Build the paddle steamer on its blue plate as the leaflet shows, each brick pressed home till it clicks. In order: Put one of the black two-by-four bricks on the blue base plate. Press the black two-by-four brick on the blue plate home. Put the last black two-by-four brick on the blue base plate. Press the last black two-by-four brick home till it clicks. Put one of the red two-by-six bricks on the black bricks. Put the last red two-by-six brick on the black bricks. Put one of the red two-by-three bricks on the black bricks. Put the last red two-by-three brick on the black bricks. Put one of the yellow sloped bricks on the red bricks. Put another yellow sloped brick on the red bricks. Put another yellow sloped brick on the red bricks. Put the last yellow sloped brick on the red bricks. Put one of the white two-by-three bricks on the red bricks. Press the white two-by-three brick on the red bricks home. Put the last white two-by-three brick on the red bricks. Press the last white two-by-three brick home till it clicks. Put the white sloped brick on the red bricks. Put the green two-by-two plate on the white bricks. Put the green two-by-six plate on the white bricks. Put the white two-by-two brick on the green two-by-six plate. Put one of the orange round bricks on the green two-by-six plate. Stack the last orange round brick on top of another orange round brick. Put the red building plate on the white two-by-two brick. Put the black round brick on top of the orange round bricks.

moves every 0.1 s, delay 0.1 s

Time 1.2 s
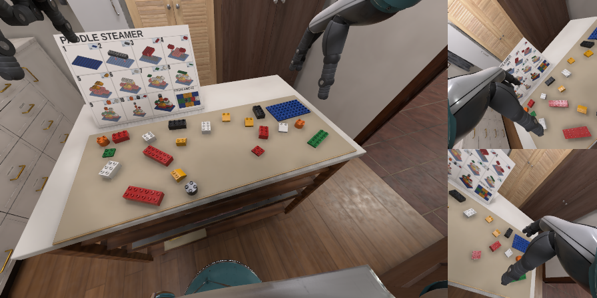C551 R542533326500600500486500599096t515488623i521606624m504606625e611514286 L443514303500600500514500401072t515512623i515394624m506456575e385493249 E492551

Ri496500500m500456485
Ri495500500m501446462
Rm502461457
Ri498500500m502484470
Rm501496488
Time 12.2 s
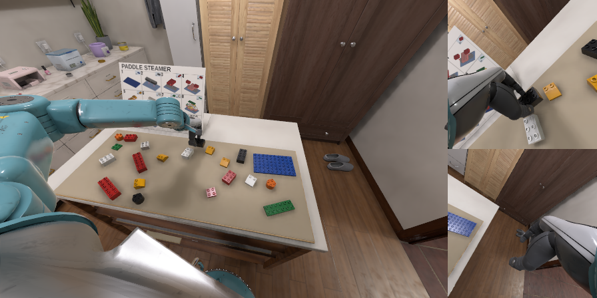C547 R593535293500600500544500590027t515518624i516576625m506544574e623530229 L477605360500600500476500403015t515475624i515434625m506456565e404546317 E527547

L559499484500496500500e553506527
L558498484500497500500m500499498e556507522
L558499483500497500500e558508517
L559499484500497499500e560507512
L559499484500497500500e562506507
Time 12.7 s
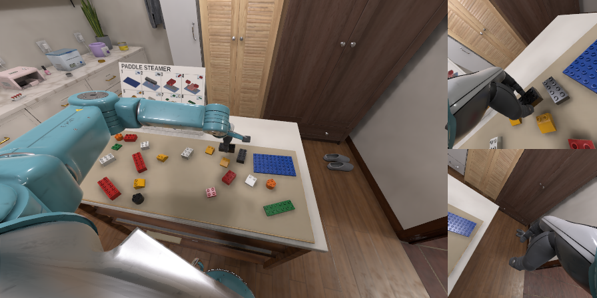C547 R593535293500600500544500590027t515518624i516576625m506544574e623530229 L509604352500600500483500401015t515475624i515434625m506455562e434550329 E527547

L558500484501497500500e562505501
L556503484501497500500e560505496
L552507485500497499500e554506491
L536513489
L519517494
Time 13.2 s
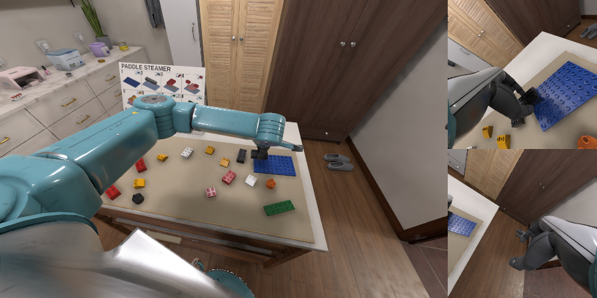C547 R593535293500600500544500590027t515518624i516576625m506544574e623530229 L536605345500600500489500401015t515475624i515434625m506455562e460552327 E527547

L507512498
L502505500500500500500
hold
hold
hold
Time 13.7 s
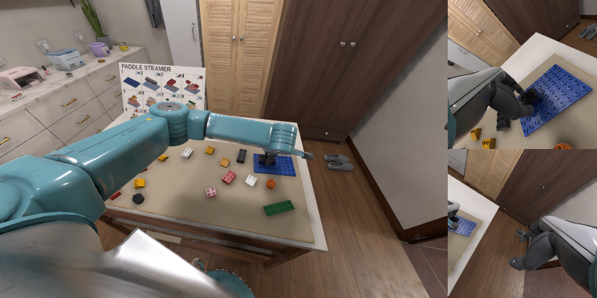C547 R593535293500600500544500590027t515518624i516576625m506544574e623530229 L542610343500600500489500401015t515475624i515434625m506455562e466555325 E527547

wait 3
Lt501478493
hold
hold
L500501500500501500500
L500503499500502500500
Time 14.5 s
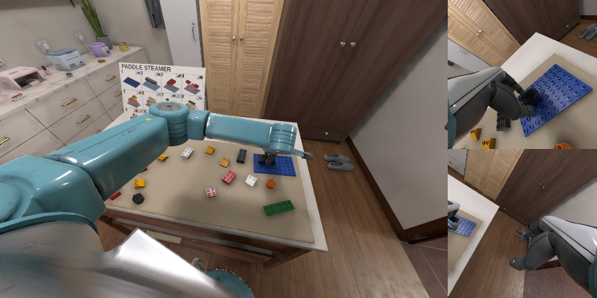C547 R593535293500600500544500590027t515518624i516576625m506544574e623530229 L541610343500600500489500401015t515475624i515434625m506455562e465555325 E527547

L499505499
L499506500
L500504500
hold
hold
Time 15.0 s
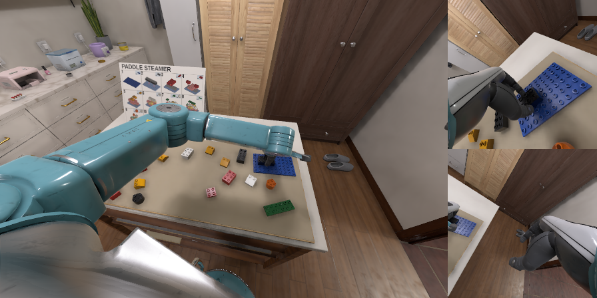C547 R593535293500600500544500590027t515518624i516576625m506544574e623530229 L541612343500600500487500401017t515476624i515434625m506455562e465556325 E527547

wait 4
L500501500t500489497i502511497
L500500500t501500500i500501500
Lt500501500i500499500
L500498500t500501500i500499500
L500490500500499500500t500501500i500498500
L500482502t500502500i500498500
L501486513t500504500i500494500m500501504
L502495523t500502500i500495500m500502507
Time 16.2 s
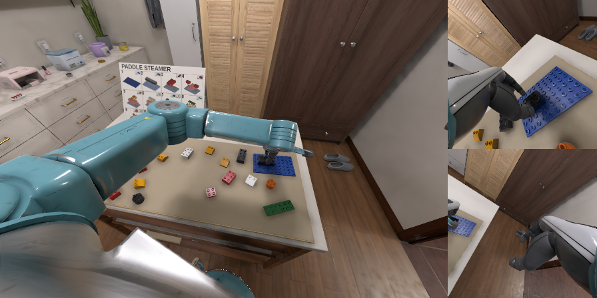C547 R593535293500600500544500590027t515518624i516576625m506544574e623530229 L541607344500600500488500401021t515478624i515431625m506455562e465554326 E527547

L501502518m500501509
L500505507
L499508500m500500504
L499511499500499501500e501503499
L499512499m500500502e502502499
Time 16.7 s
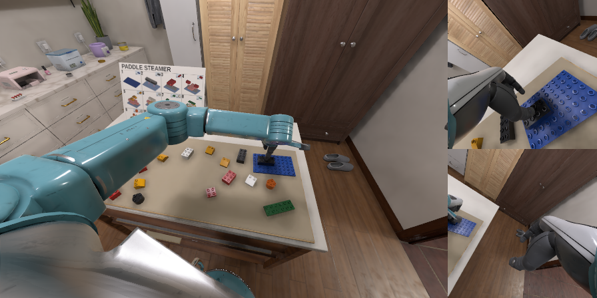C547 R593535293500600500544500590027t515518624i516576625m506544574e623530229 L542609350500600500488500401024t515480624i515426625m506457573e465554326 E527547

L498515499499500501500
L498515499t501500501
hold
hold
Lt501502501
hold
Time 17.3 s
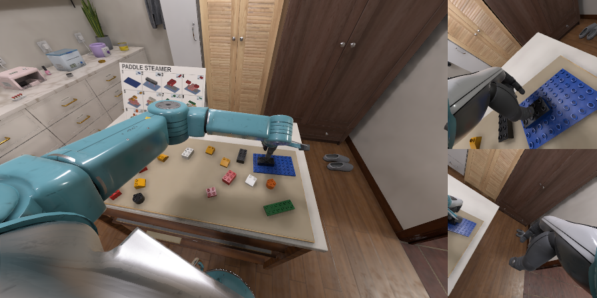C547 R593535293500600500544500590027t515518624i516576625m506544574e623530229 L542610350500600498489498401022t514478624i515426626m507457574e466554326 E527547

hold
L499506500t502503502
L500499500
L501495499t501504501
L500492499
L498486500501504500500
L495484501501510500500t500499500
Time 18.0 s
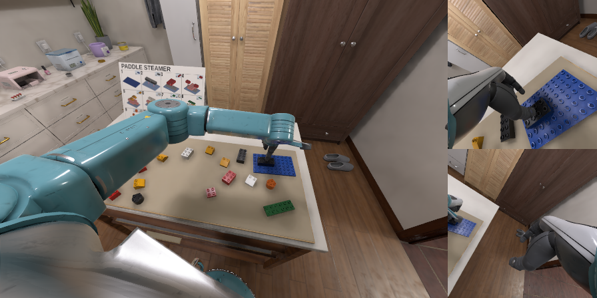C547 R593535293500600500544500590027t515518624i516576625m506544574e623530229 L541607349499600499488499401026t516482625i515426626m507457574e464553326 E527547

L491487501501520500500t499498499
L486493501500529500500t499500499i500498500e463491509
L484497501500533500500e458492507
L483499502500534500500t500502500e459494504
L484500502499534500500
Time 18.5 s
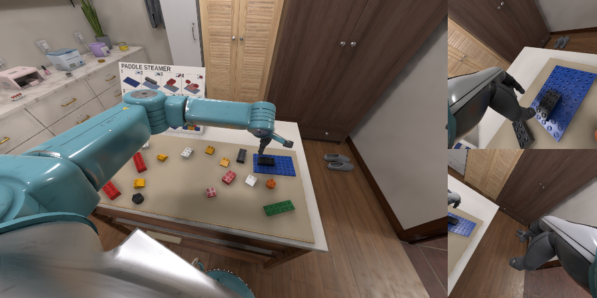C547 R592535293500600500544500590027t515518624i516576625m506544574e623530229 L536602350499600500450500413026t515481624i515425626m507457574e451549329 E527547

L484501502499534500500
L483501501499534499500
L483502501499534499500
L484503502500534500500
L484503503500534500500
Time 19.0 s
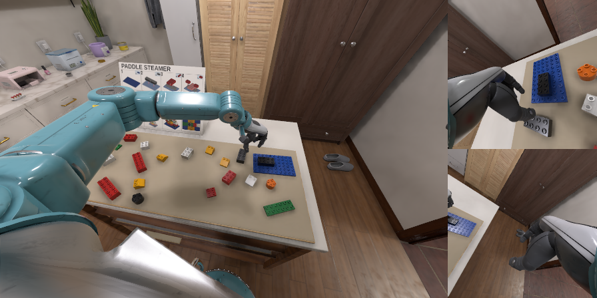C547 R593535293500600500544500590027t515518624i516576625m506544574e623530229 L526603350499600500406500466027t515482625i515424626m507457574e432547329 E527547

L484504502499535500500
L484506501499534500500
L487509501500528499500
L491511501500521499500
L496508500500512500500
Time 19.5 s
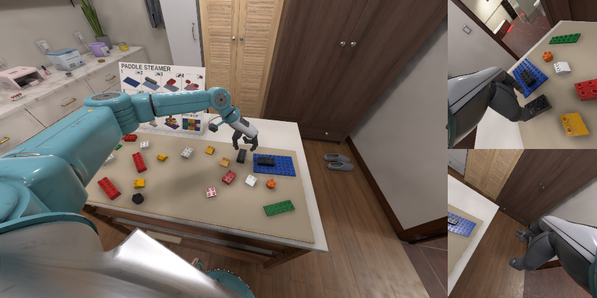C547 R593535293500600500544500590027t515518624i516576625m506544574e623530229 L519605351501600500402500518027t515482625i515424626m507457574e431551328 E527547

hold
hold
hold
hold
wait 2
L499509500
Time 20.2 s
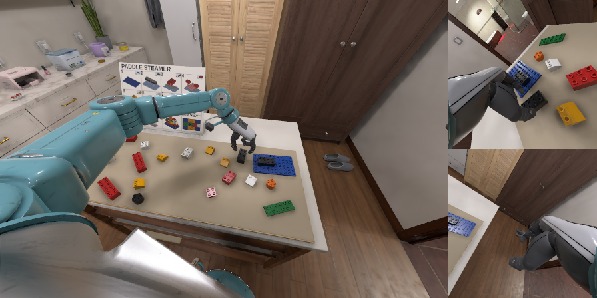C547 R592535293500600500544500590027t515518624i516576625m506544574e623530229 L518607351501600500404501528027t515482625i515424626m507457574e433552328 E527547

L499516500500499501500t500496500i500504500e502503499
L500516500t500494500i500506500
L501511500i500506500
L500507499t500495500i500506500
Lt500496500i500506500
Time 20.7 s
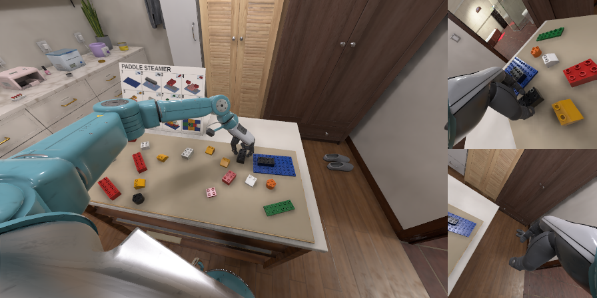C547 R593535293500600500544500590027t515518624i516576625m506544574e623530229 L518614351500600500404500528019t515477625i515430626m507457574e434555328 E527547

Lt500496500i500506500
Lt500496499i501505499
Lt501488497i502513496m500500498
L500499501t502479494i504520493m500500497
L501489500t502477493i503521493m500500497
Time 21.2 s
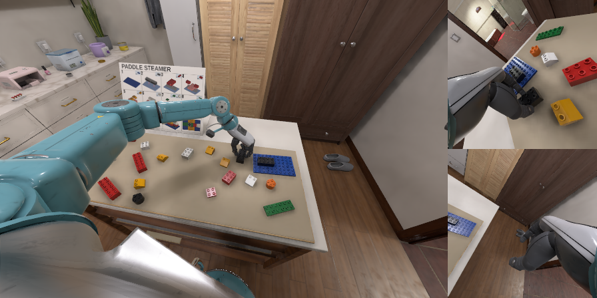C547 R593535293500600500544500590027t515518624i516576625m506544574e623530229 L518614351500600500404500527015t515475624i515434625m507457573e434555328 E527547

L504479499500498500500t502477493i503522493m500500497
L510477497500487500500m500500497
L517480495500475500500m500500497
L522485494500468500500i503522492m500500497
L525489493500467499500e508484504
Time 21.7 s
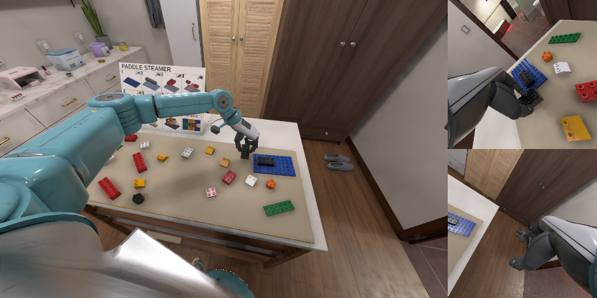C547 R593535293500600500544500590027t515518624i516576625m506544574e623530229 L523605350499600500400499503014t515474624i516434626m507457568e433548329 E527547

L527493492500467499500m500500497
L527495492500467500500
L528496493500466500500
L529496493500466499500m500499498
L528498493500466499500
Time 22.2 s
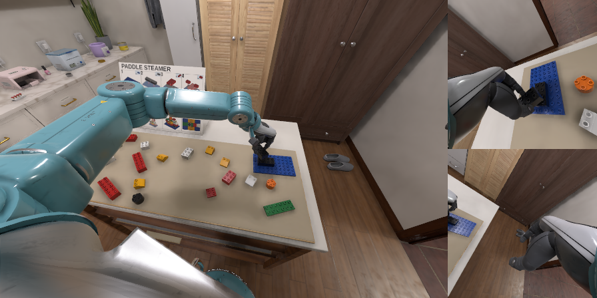C547 R593535293500600500544500590027t515518624i516576625m506544574e623530229 L536601346499600500413499450014t516474624i515434625m507457565e443545330 E527547

L528500493500466500500
L528502493500466500500e550502491
L527504493500467500500e552502487
L526508493501467500500e552506482
L523513493501469500500e549510478
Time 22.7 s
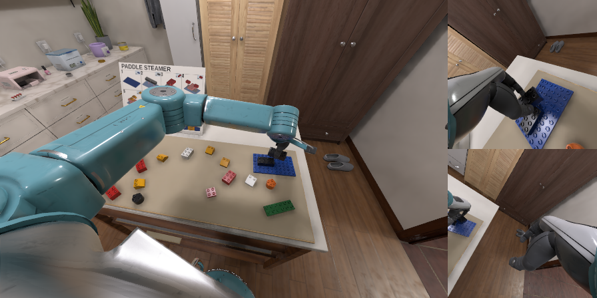C547 R593535293500600500544500590027t515518624i516576625m506544574e623530229 L551601343500600499459499409015t516474624i515434625m507456563e467547327 E527547

L515519495500480500500e533512482
L507522498500491500500e516512489
L501515500
L500505500
hold
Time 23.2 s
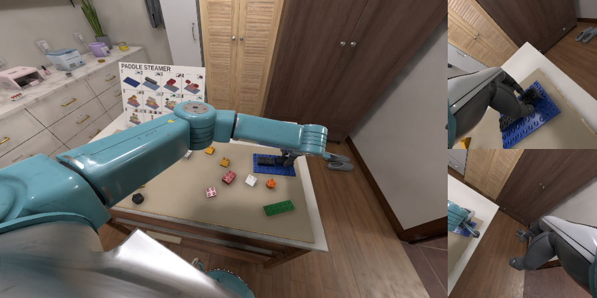C547 R593535293500600500544500590027t515518624i516576625m506544574e623530229 L558610341500600500490500401015t516474624i515434625m507456563e482552319 E527547

hold
hold
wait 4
L498501500
L497502500
L497503500500501500500
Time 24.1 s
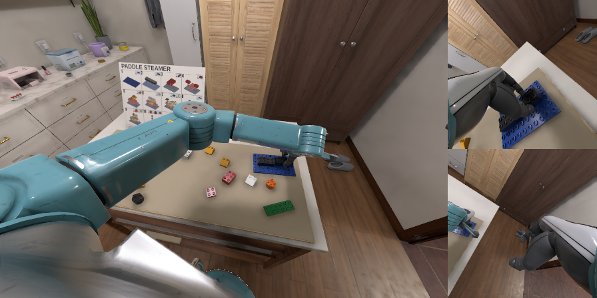C547 R592535293500600500544500590027t515518624i516576625m506544574e623530229 L558610341500600500489500401015t516474624i515434625m507456563e482552319 E527547

L498503500
L498504500
L499505500
hold
L500502500500500501500
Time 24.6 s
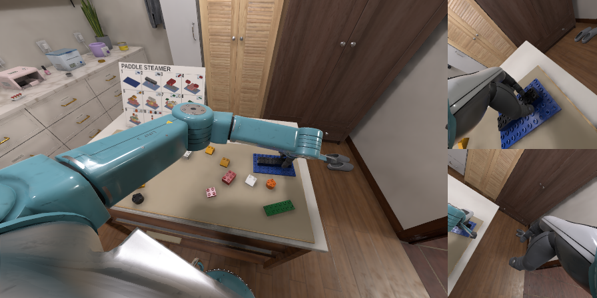C547 R593535293500600500544500590027t515518624i516576625m506544574e623530229 L557612341500600500488500401015t516474624i515434625m507456563e481553320 E527547

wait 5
Lt501488497i502511497
L500500500t501500500i500501500
Lt500501500i500499500
L500499500t500501500i500499500
L500491500t500502500i500498500
L500482502500499500500t500502500i500498500
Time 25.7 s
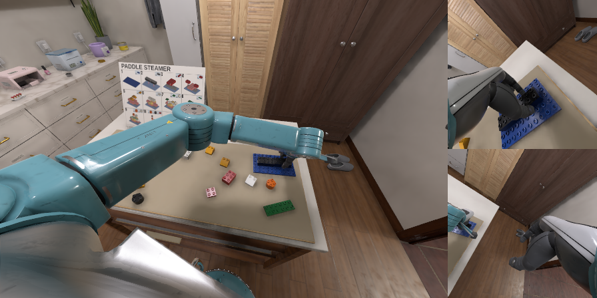C547 R593535293500600500544500590027t515518624i516576625m506544574e623530229 L557610341499600500488500401019t516477624i515431626m507456563e481552320 E527547

L501485514t500505500i500495500m500501504
L502495524t499503500m500500506
L502502518m500500506
L501505506m499500506
L499508500m499500505
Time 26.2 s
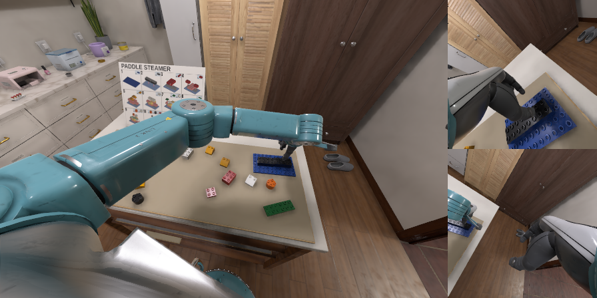C547 R592535293500600500544500590027t515518624i516576625m506544574e623530229 L557607348499600500489500401024t515480624i515426626m507456569e482550320 E527547

L499511499m500500502
L499512499m500500502
L498515499499500501500t501499500
L498515500
hold
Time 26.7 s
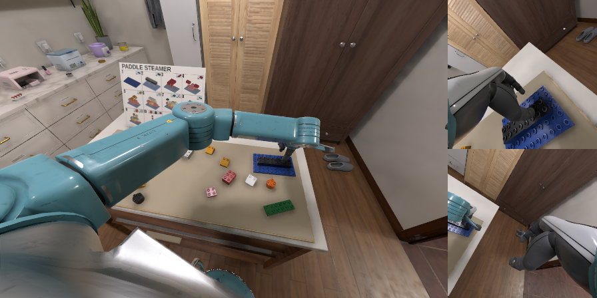C547 R593535293500600500544500590027t515518624i516576625m506544574e623530229 L558610348500600499489499401024t514480624i515426626m506457574e482552320 E527547

hold
hold
hold
L499506500e501498500
L500500500t502501502
L500496500
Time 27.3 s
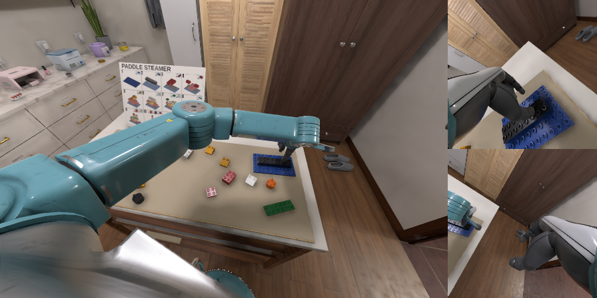C547 R593535293500600500544500590027t515518624i516576625m506544574e623530229 L557609347499600498489498401023t515479624i515426626m506457574e482551320 E527547

L499491499
L495484500501501500500t500501500
L487481501501502500500t499500499
L469486503500506500500
L452492505500509500500t499501499i500499500
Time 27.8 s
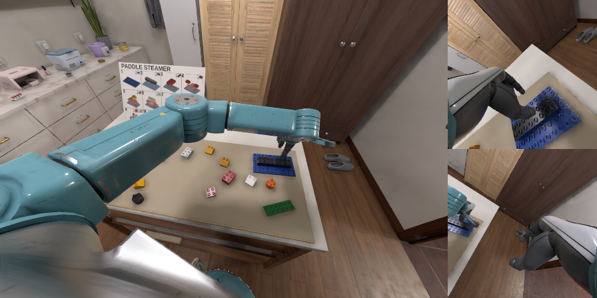C547 R592535293500600500544500590027t515518624i516576625m506544574e623530229 L550602348499600500484500401024t516480625i515426626m506457574e473548324 E527547

L442497505500511500500t499502500i500498500e433495519
L439500504499512500500t500502500e430494513
L438501502499512500500e428495506
L437502500499512500500e428498498
L437502498500512500500e428496491
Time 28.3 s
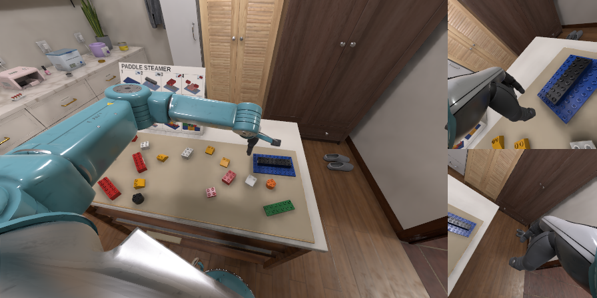C547 R593535293500600500544500590027t515518624i516576625m506544574e623530229 L522602349500600500466500406027t515482625i515424626m506456574e444546330 E527547

L438502496500512501500e430494484
L438502493499512501500e431494476
L438502491499512500500e433493468
L439502489499512500500
L440501488499511500500
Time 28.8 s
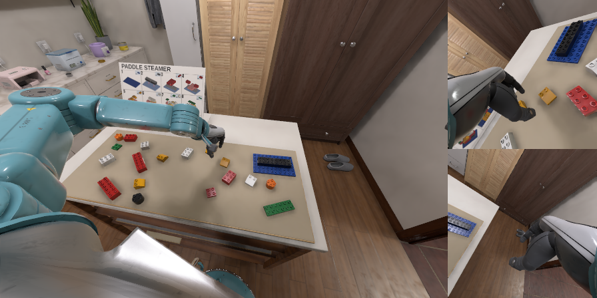C547 R593535293500600500544500590027t515518624i516576625m506544574e623530229 L488602346500600500446500416027t515482625i515424626m506456574e406543319 E527547

L440501486499507500500
L440501484500503500500
L441501482
L441501481
L442502479499500501500e474486436
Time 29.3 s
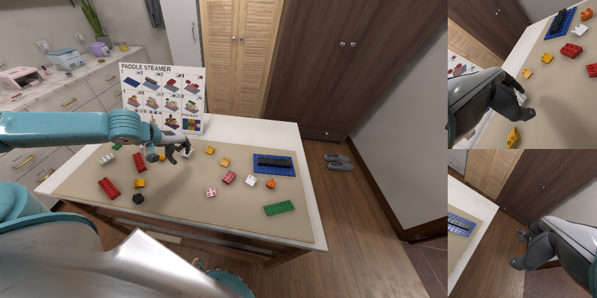C547 R593535293500600500544500590027t515518624i516576625m506544574e623530229 L453603336500600501438501421027t515482625i515424626m506456574e375536284 E527547

L442502478e481486434
L442501478e489482436
L443501478e496476442
L443501478e502474448
L443501477e506482453
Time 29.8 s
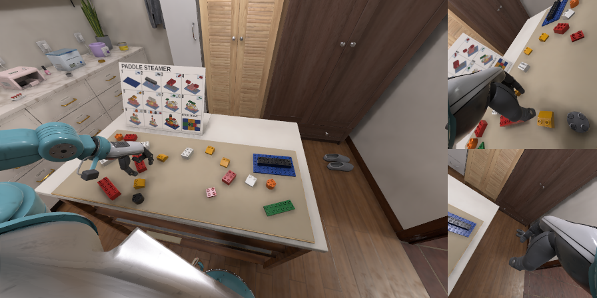C547 R593535293500600500544500590027t515518624i516576625m506544574e623530229 L422603324500600500438500421027t515482625i515424626m506456574e370525251 E527547

L444502477e507496453
L449504478e507510458
L463509483
L477512489
L489508495
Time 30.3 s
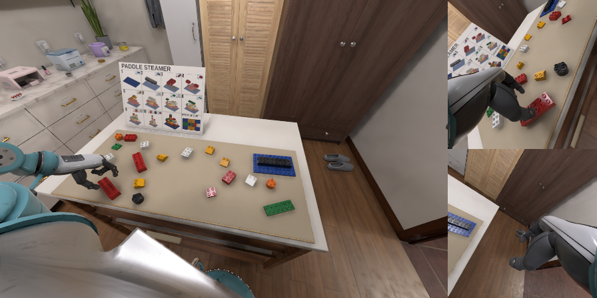C547 R592535293500600500544500590027t515518624i516576625m506544574e623530229 L400606314500600500438500421027t515482625i515424626m506456574e373527233 E527547

L496503498
hold
hold
hold
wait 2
L500508501
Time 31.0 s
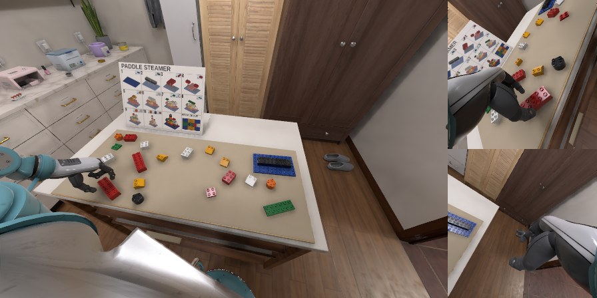C547 R592535293500600500544500590027t515518624i516576625m506544574e623530229 L398607313500600500438500421027t515482625i515424626m506456574e373529232 E527547

L501515502t500496500i500504500
L501516502t500494500i500506500
L500512500i500506500
Lt500495500i500506500
L500502500t500495500i500506500
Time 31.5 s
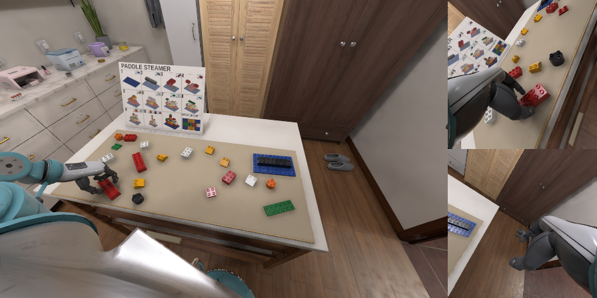C547 R592535293500600500544500590027t515518624i516576625m506544574e623530229 L398613313500600500438500421019t515477625i515430626m506456574e372531234 E527547

Lt500495500i500507500
Lt500496499i501506499
L500500500t501487496i502513496m500500498
L500499500t502479493i503520492m500500497
L503490500500501500500t502477493i503521492m500500497
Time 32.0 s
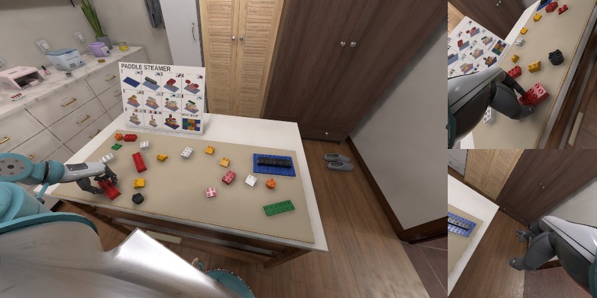C547 R592535293500600500544500590027t515518624i516576625m506544574e623530229 L398614314500600500438500421016t515475625i515433626m506456574e372531234 E527547

L510480502500502500500t502477493i503522493m500500497
L527479505500505500500m500500497
L544484508500509500500m500500497
L555490511500511499500m500500497
L559495512500512499500e494498544
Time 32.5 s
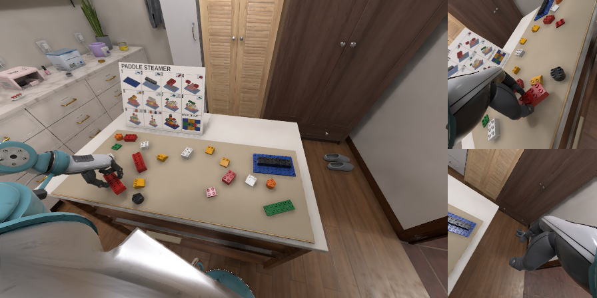C547 R592535293500600500544500590027t515518624i516576625m506544574e623530229 L409606316499600500432500426014t516474624i515434625m506456569e372526239 E527547

L560497511500512500500m500500497e496507549
L560498511500512500500
L561498511500512499500m500500497
L561498512500512499500
L560498511500512500500
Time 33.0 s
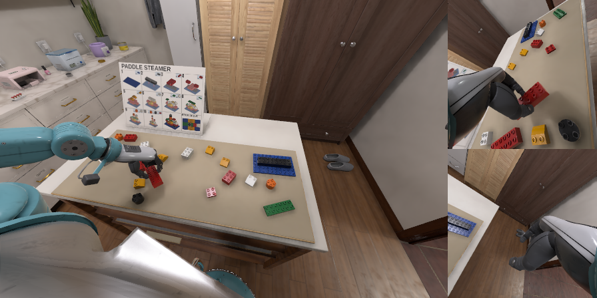C547 R593535293500600500544500590027t515518624i516576625m506544574e623530229 L442604322500600500417499444014t516474624i515434625m506456564e371529266 E527547

L560498511500512500500t501477493m500499499
L560498512501512499500
L560498512501512499500
L560498511500512500500
L560498511500512500500e548512550
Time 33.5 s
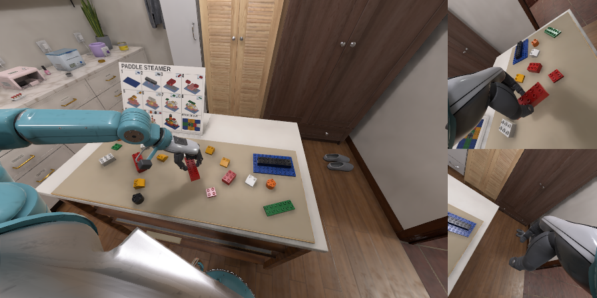C547 R593535293500600500544500590027t515518624i516576625m506544574e623530229 L477603329500600500406500466015t515474624i515434625m506455563e389543305 E527547

L561498511500512499500
L560498511501512499500
L560499511501512499500
L560498511500512500500
L560498511500511500500
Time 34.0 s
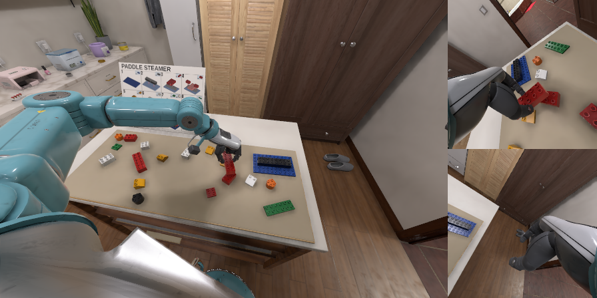C547 R593535293500600500544500590027t515518624i516576625m506544574e623530229 L507602335500600500401500486015t515474624i515434625m506455563e412546322 E527547

L560499511501511499500e560502515
L558500511501512499500
L554502510501511499500
L540507507500508499500
L525510505500505499500
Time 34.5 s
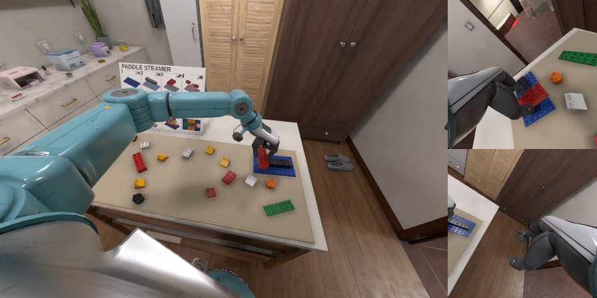C547 R593535293500600500544500590027t515518624i516576625m506544574e623530229 L541603341500600499400500509015t515474624i515434626m506455563e449550329 E527547

L511508503
L503503501
hold
hold
hold
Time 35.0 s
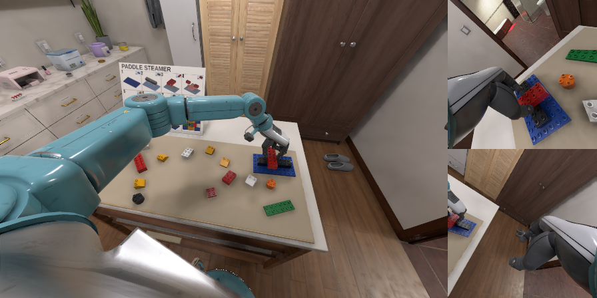C547 R593535293500600500544500590027t515518624i516576625m506544574e623530229 L545605342500600500401500512015t515474624i515434626m506455563e452551329 E527547

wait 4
L500502500
L500504500501499500500
L500505500
L500505500
L499507500
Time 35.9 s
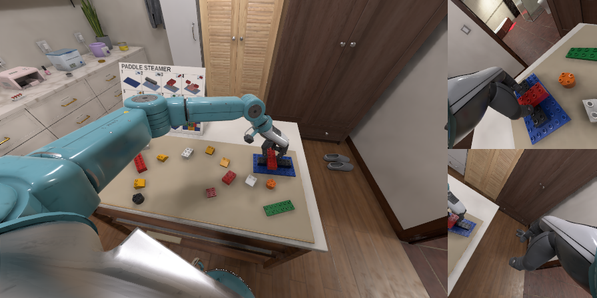C547 R593535293500600500544500590027t515518624i516576625m506544574e623530229 L545607342500600501401500511015t515474624i515434626m506455563e452552329 E527547

L499508500
L498511500499500501500
L498513500499500502500
hold
L498510500
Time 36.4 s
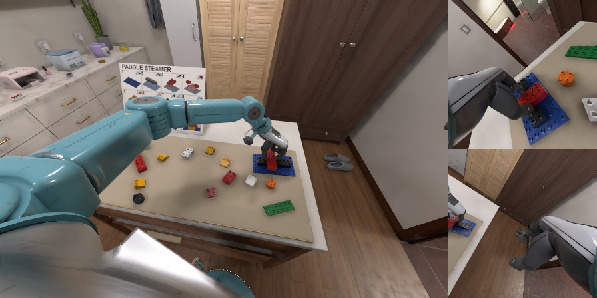C547 R593535294500600500544500590027t515518624i516576625m506544574e623530229 L545608342500600500401500511015t515474624i515434625m506455563e453553329 E527547

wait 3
L499505500t501489497i502512497
L500501500t500499500i500501500
L500501501t500501500i500499500
L500499500t500501500i500498500
L499491500t500502500i500498500
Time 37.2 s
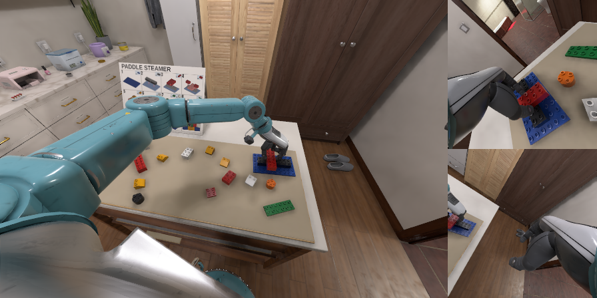C547 R593535293500600500544500590027t515518624i516576625m506544574e623530229 L545608342499600500401499511017t515476624i515432626m506455563e453553329 E527547

L497481500500501500500t500502500i500498500e495487503
L483475500500504500500t500507500i500492500m500501504
L468475500500507500500t500501500i500498500m500501506
L455483501500509500500t500505500i500495499m500500506
L447492501500510500500t500509500i500491499m500500506
